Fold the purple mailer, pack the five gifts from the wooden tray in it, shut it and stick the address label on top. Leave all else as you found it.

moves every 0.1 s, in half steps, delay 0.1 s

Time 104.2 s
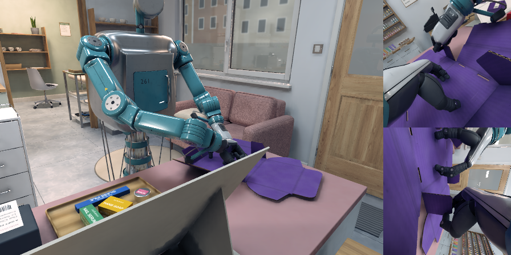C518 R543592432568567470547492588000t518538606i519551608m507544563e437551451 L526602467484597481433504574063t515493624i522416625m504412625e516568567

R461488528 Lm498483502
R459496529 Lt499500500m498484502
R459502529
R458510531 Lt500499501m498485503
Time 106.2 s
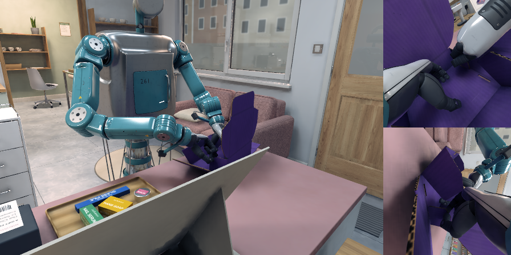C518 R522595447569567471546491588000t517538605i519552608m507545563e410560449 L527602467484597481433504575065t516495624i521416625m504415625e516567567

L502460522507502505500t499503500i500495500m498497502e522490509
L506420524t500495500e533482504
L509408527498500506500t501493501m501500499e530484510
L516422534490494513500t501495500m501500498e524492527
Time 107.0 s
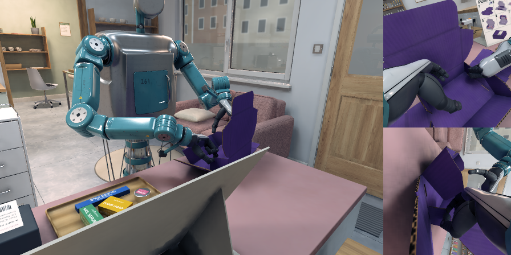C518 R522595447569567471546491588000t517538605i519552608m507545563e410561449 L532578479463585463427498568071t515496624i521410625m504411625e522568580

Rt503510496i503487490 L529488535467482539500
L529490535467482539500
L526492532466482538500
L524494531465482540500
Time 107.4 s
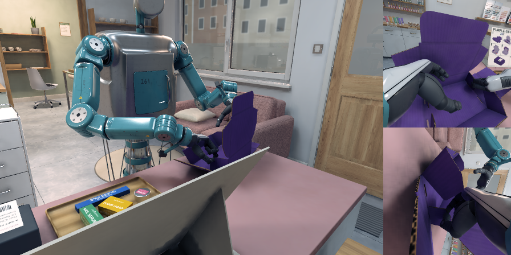C518 R522595447569567471546491588000t517538605i519552608m507545563e410561449 L537574485449563441421492560070t515496624i521410625m504410625e518571590

L521500528467482541500
L518504524467482539500
L516516519473484530500
L513534516484490518500
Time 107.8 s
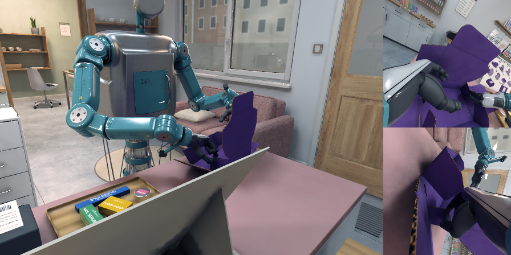C518 R522595447569567471546491588000t517538605i519552608m507545563e410561448 L541573491445531422417483552070t515496624i521410625m504410625e510575599

L507544509
L503546503499500502500
L500538500
hold
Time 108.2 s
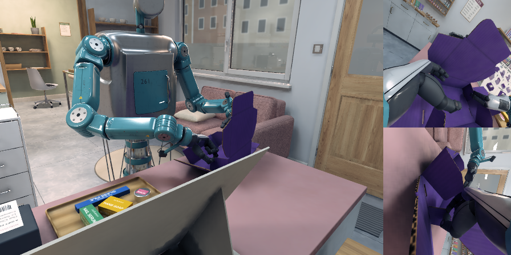C518 R522595447569567471546491588000t517538605i519552608m507545563e410561449 L542582492446524420416481551070t515496624i521410625m504410625e505576602

hold
hold
L501502498
L501504498
L501506498
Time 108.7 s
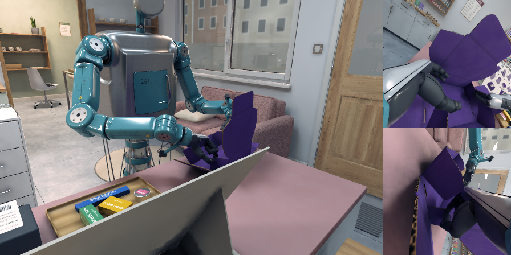C518 R522595447569567471546491588000t517538605i519552608m507545563e410561449 L542583492446524420416481551070t515496624i521410625m504410625e505576602

hold
L500504500
Rt504510497i503487489
L502504501
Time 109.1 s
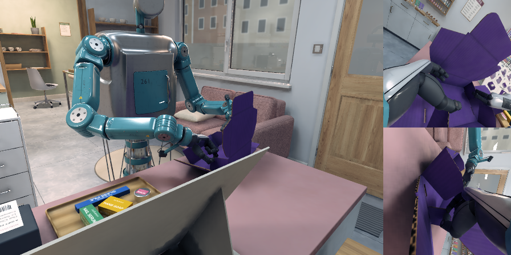C518 R522595447569567471546491588000t517538605i519552608m507545563e410561449 L542584492446524420416481551070t515496624i521410625m504410625e505576601

hold
hold
hold
R500500500500500500500
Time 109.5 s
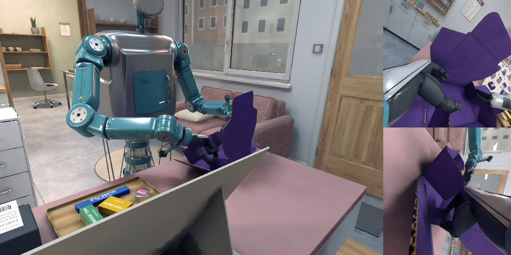C518 R522595447569567471546491588000t518538606i519552608m507545563e410561449 L542584492446524420416481551070t515496624i521410625m504411625e505576602

hold
hold
hold
R500500500
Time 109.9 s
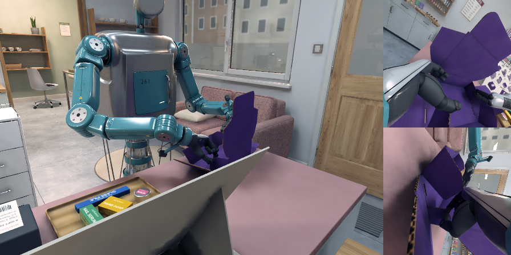C518 R522595446569567471546491588000t518538607i519552608m507545563e410561448 L542584492446524420416481551070t515496624i521410625m504411625e505576602

hold
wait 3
Rt501505498i501493495 L498502499
Rt500501500i500499500 L498504499
Rt500499500i500501500 L500506500
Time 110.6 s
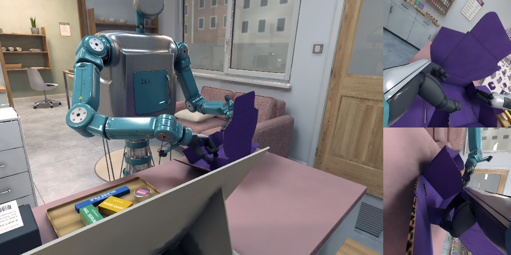C518 R522595447569567471546491588000t518538607i519552608m507545563e410561448 L542584492446524420416481551070t515496624i521410625m505410625e505576602

Rt500498500i500502500
Rt500497500i500502500
Rt501497500i500503500 L500504500m498500500
Rt500494501i499508500m500499504 L500506500
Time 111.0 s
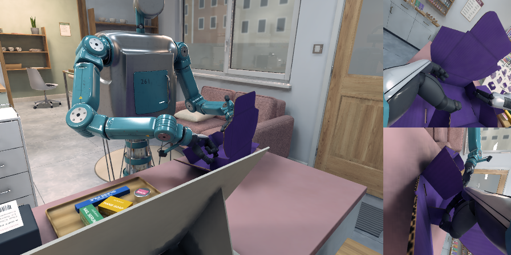C518 R522595447569567471546491588000t518535607i519554608m507545563e410561448 L543584492446525420416482551070t515496624i521410625m505410625e505576602

Rt500496500m500498507
Rt499499500m500498507
Rm499500506 Lm497500500
Rm499500505
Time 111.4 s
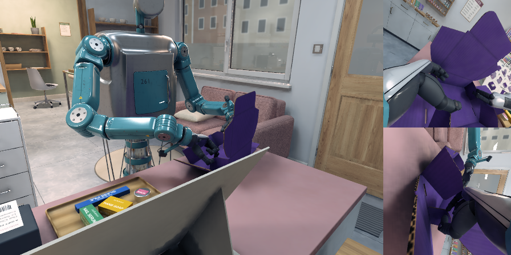C518 R522595447569567471546491588006t518532607i518561608m507543570e410561448 L543585492446525420416482551070t515496624i521410625m505411625e505576602

hold
R497490501499500502500m500500502
R492470503
R478456513501500503500
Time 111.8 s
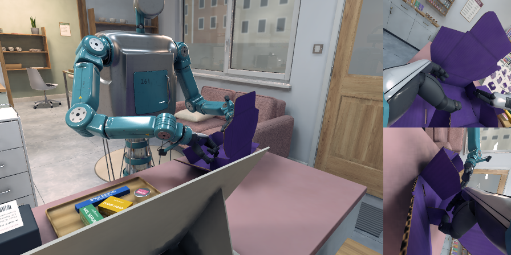C518 R522593447568567471546492588005t518532607i518562608m506543574e410560448 L543584492446525420416482551070t515496624i521410625m505411625e505576602

R460454525506500507500
R441464535508502512500 Lm497499500
R426474542509502514500
R433490540509502514500
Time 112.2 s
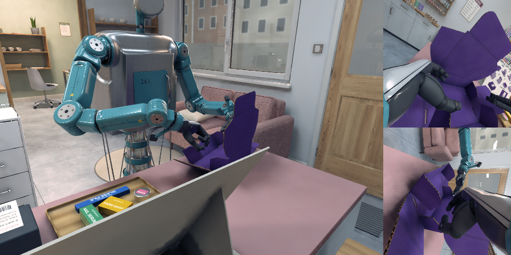C518 R511584453564572473548491587005t518532607i518562608m506543574e403558445 L543584492446525420416482551070t515496624i521410625m504411625e505576602

R457508528510500513500
R487522512507500509500
R511530500
R517526494
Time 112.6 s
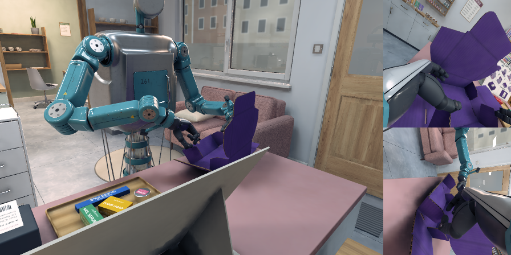C518 R504588458557578476549490587005t518532607i518562608m506543574e397557445 L543584492446525419416482551070t515496624i521410625m504411625e505576602

R510514495
hold
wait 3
R500498500
R499498502
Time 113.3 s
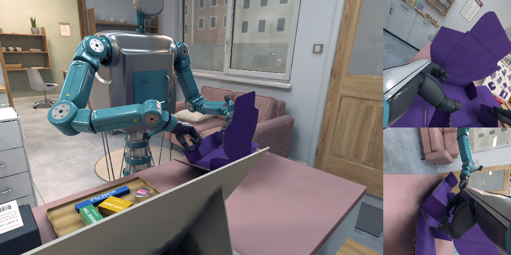C518 R506589457557578476549490587005t518532607i518562608m506543574e398558445 L543584492446525419416482551070t515496624i521410625m504411625e505576602

Lm498498500
R500500500
Lm498498501
hold
Rt500505500i500495500
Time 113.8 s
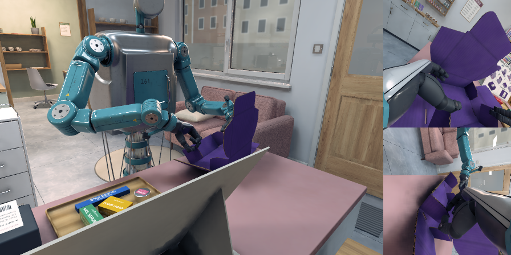C518 R505589457557578476549490587005t518532607i518562608m506543574e397558445 L543584492446525419416482551071t515496624i521410625m504410626e505576602

hold
Ri501494500
Rt500502499i501494499 Lm498500499
Ri501494499
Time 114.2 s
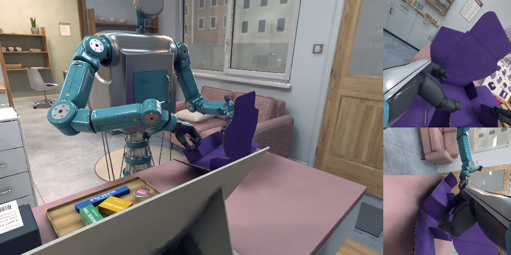C518 R505589457557578476549490587000t518537607i518557608m506543574e397558445 L543584492446525419416482551071t515496624i521410625m504410626e505576602

hold
Rt500499499i500499499
Rt501504497i501495497m500500498
Rt502509494i502491494m500500497
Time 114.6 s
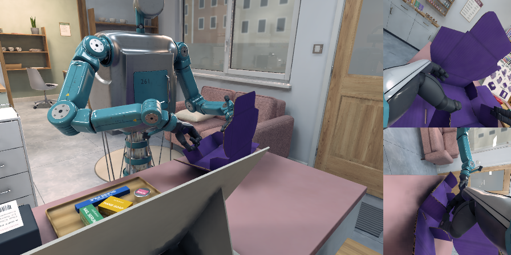C518 R505589457557578476549490587000t518537606i519553608m506543574e397558445 L543584492446525420416482551070t515496624i521410625m504411625e505576602

Rt501511494i502490494m500500497
Rm500500497 Lm497499500
Rt501512494i502489494m500500497
Ri502489493m500500497
Rm500500497
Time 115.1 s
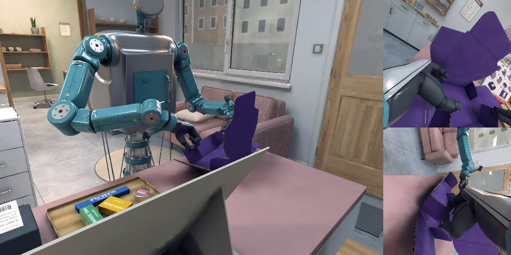C518 R505589457557578476549490587000t518538606i519552607m506543569e397558445 L543584492446525419416482551070t515496624i521410625m504411625e505576602

hold
R507504494507500509500t501512493m500500497
R520512487521500530500 Lm498499500
R531518480529500546500
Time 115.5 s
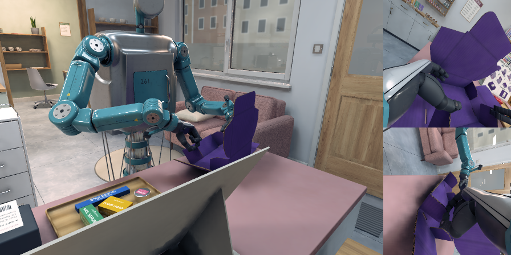C518 R507590456550585482550489586000t518538606i520552608m506544565e403557444 L542584492446525419416482551070t515496624i521410625m504410625e505576602

R535524477533500552500m500501498 L500508500
R532530478534500550500
R529534481533498547500
R520530487526498538500 L500506500
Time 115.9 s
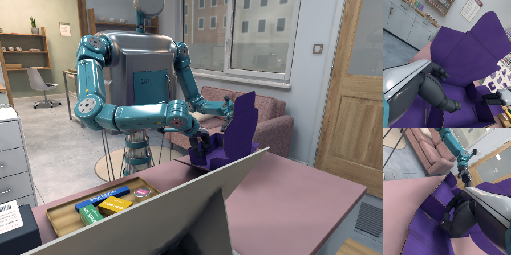C518 R512594453520598502554488583000t518538606i520552608m506544563e420552443 L542584492446525419416482551070t515496624i521410625m504411625e505576602

R509518495513500520500
hold
hold
hold
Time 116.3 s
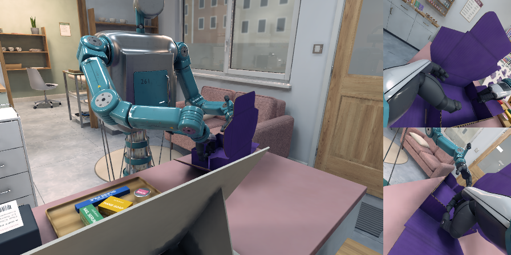C518 R514596452507599511555487582000t518538606i520552608m506545563e433548445 L542584492446525419416482551070t515496624i521410625m504411625e505576602

hold
L497512501495502496500
L496520505490506487500
L497522507486508481500
L500520506483508478500
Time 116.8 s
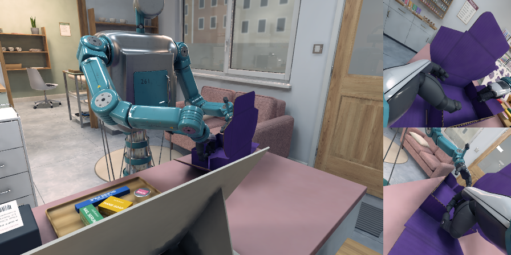C518 R514596452507599510555487582000t518538606i520552608m506545563e433548445 L542586493446524420416492554070t515496624i521410625m504410625e504576602

L500516504485508479500
L500514504488506482500
hold
L499508502m498501500
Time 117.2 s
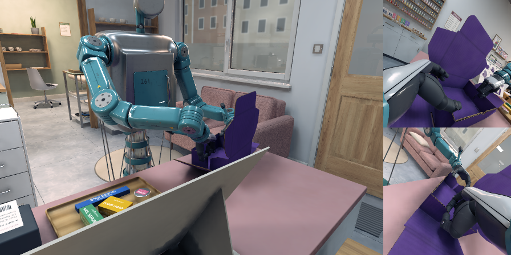C518 R514596452507599510555488582000t518538606i520552608m506545563e433548445 L542588494446524420419510558071t516496624i521410625m504409625e502577601

L500508500500500500500m498502500
Lt497501500
Lt496501500m499502500
Lm499502500
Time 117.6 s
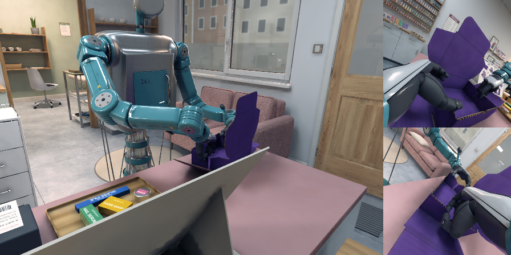C518 R514596452507599510556488582000t518538606i520552608m506545563e433548445 L542588494446524419419512558071t518496624i521410625m503409625e501578600

R500500500 Lt495500500
Lt494500500m499503500
hold
Lt494499500
Rt502511494i502488492 Lt493498500
R501502498t501505498i500494497 L500510500
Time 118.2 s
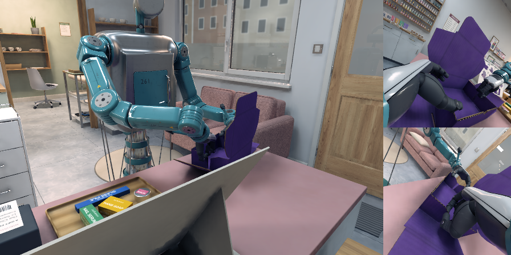C518 R514596452507599510556488582000t518538606i520552608m506545563e433548445 L542588494446524419419511558072t517497625i521410625m503410625e501578600

Rt501500500i501500500 Lm500502500
Rt500499500i500501500 L500512500t493498499
Rt500498500i500502500 Lt492498499
Rt500498500i500502500
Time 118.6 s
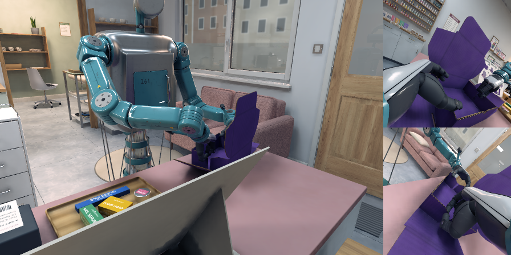C518 R514596452507599510555488582000t518536606i519553608m506544563e433548445 L542588494446524419419511558069t517495625i521410625m504411625e501577600

Rt500496500i500503500
Rt499491500i499511500m500499504 Lt491500499
Rt500493500m500499507 Lm499502501
Rt500497500m500499507 Lt490501499
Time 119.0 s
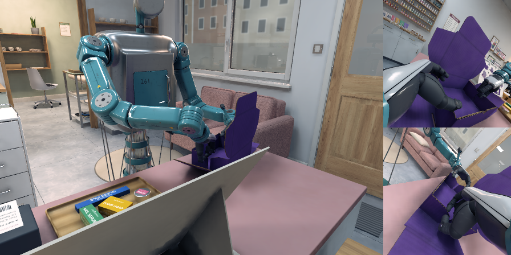C518 R514596452507599510555487582007t517530606i519560608m506544565e433548445 L542588494446524419419511558069t517495624i521410625m505411625e501577600

Ri499503500m500500506
Rm500500504 Lm498501500
Rm500500503 Lt490501499
R500488500
